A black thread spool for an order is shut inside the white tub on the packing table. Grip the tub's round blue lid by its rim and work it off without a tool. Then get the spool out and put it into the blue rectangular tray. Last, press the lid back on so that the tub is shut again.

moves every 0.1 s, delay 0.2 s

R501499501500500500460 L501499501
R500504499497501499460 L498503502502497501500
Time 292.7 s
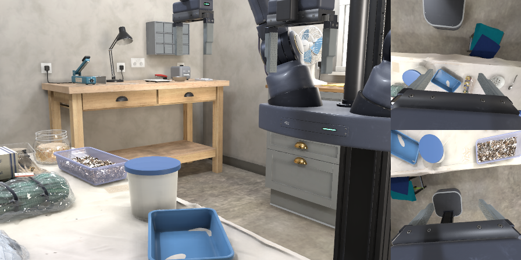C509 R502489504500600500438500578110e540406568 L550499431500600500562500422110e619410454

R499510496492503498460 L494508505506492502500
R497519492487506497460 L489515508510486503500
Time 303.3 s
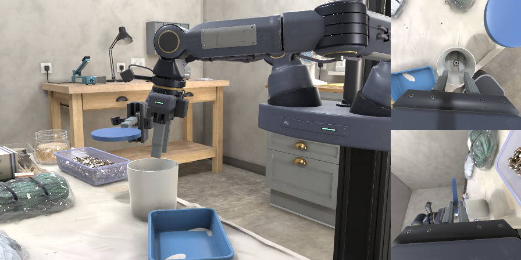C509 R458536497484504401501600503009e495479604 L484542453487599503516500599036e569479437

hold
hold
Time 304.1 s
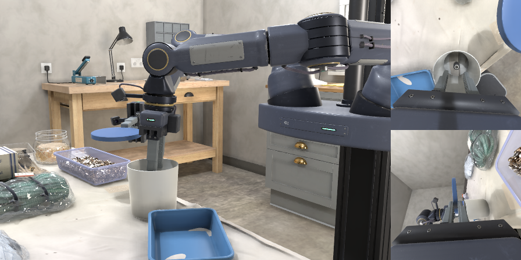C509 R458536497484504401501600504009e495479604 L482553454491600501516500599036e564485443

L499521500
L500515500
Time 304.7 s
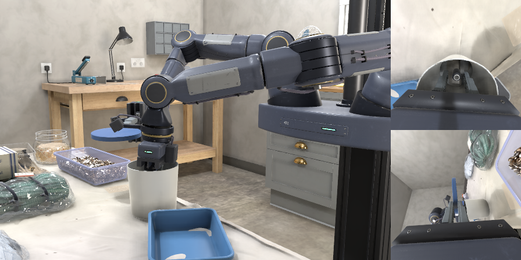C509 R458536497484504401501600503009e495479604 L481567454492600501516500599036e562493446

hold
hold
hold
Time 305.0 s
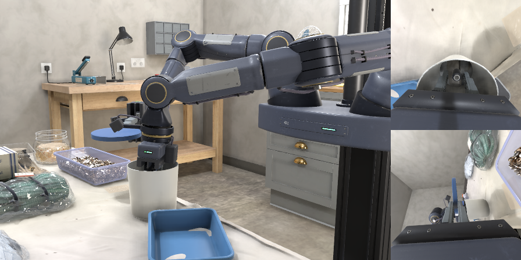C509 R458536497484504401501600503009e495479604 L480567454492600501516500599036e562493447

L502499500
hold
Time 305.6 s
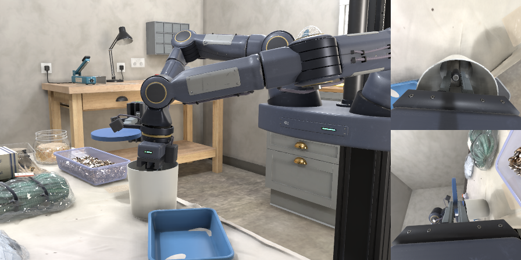C509 R458536497484504401501600503009e495479604 L481567454492600501516500599020e562493446

L505458499
L506451499
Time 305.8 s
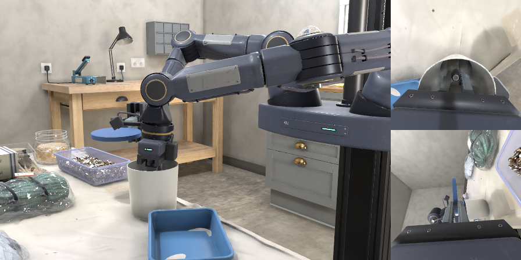C509 R458536497484504401501600503009e495479604 L481564454492600501516500599020e562492446

L506446499
L507446497
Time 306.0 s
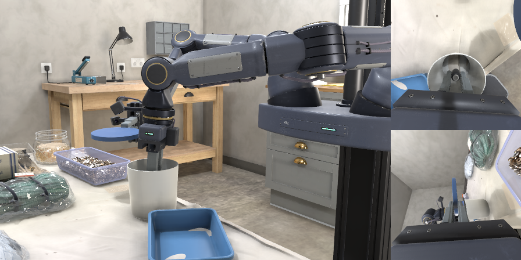C509 R458536497484503401501600503009e495479604 L482555454491600501516501599020e564487444

L512457484
L517471469
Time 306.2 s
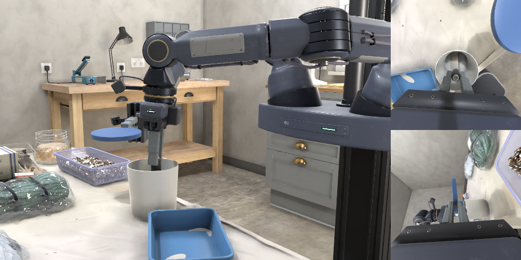C509 R458536497484503401501600503009e495479604 L482544453491600501516500599020e565481442

L520487456
L521498451
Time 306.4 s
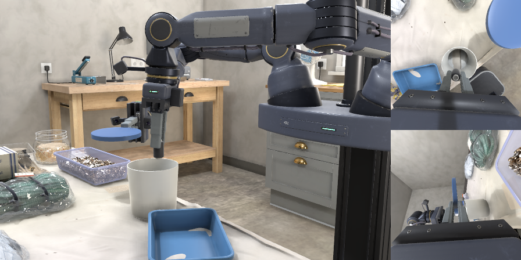C509 R458536497484503401501600503009e495479604 L485536449491600501516501599020e567476440

L522505448
L521506449
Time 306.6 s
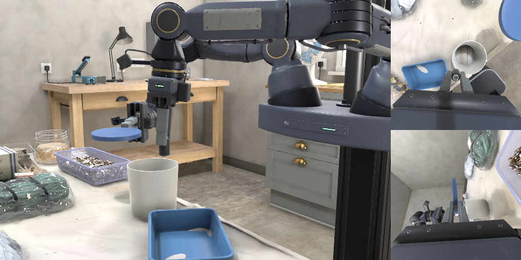C509 R458536497484504401501600503009e495479604 L489534440492600501516500599020e571474435

L521509447
L520515450
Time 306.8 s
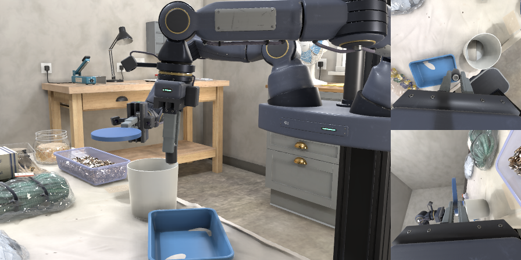C509 R458536497484504401501600503009e495479604 L493535430492600501516500599020e576474430

L516526461
L510535473
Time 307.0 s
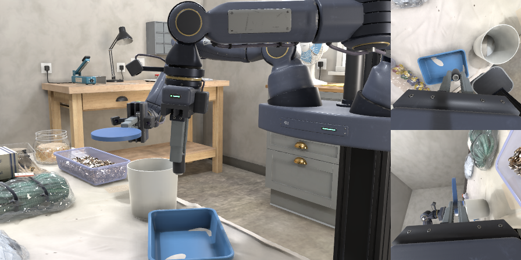C509 R458536497484504401501600503009e495479604 L497537418492600501516500599020e580475426

L505536486
L502530494
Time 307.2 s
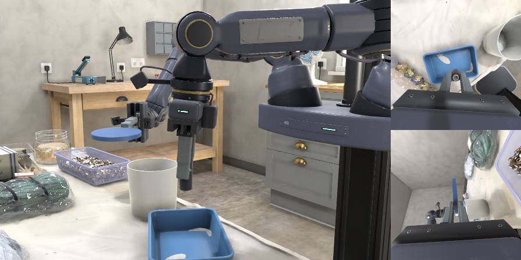C509 R458536497484504401501600504009e495479604 L500543411492600501516500599020e582478424

L501516499
hold
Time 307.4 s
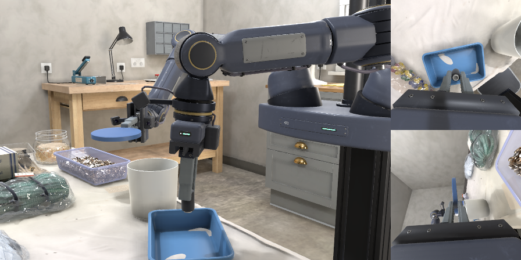C509 R458536497484504401501600504009e495479604 L501551409492600501516500599020e582483423

hold
hold
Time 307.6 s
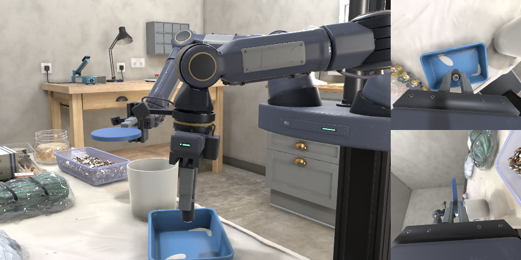C509 R458536497484504401501600503009e495479604 L500554409492600501516500599020e582485423

R508500491 L501507500
R516502482499500500500 L501515500
R525503472 L501519500
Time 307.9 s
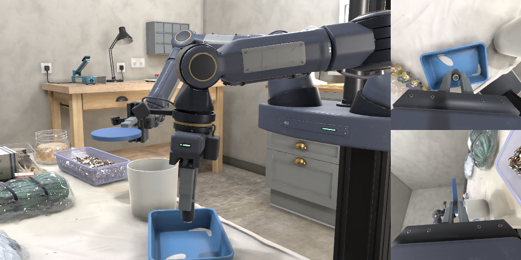C509 R458536497484504401501600503009e495479604 L501554409492600501516500599020e582485423

R529504468499500500500 L500515500
R532504465 L501513500
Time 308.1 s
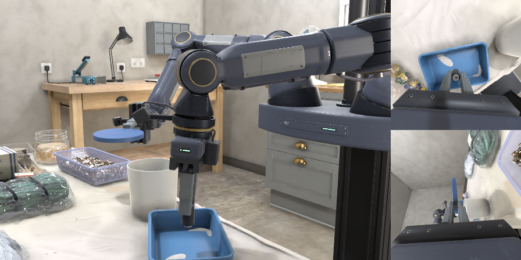C509 R461537493484503401501600503009e495481603 L500557409492600501516500599020e581487424

R534505463499500500500 L501512500
R532504465 L501511500
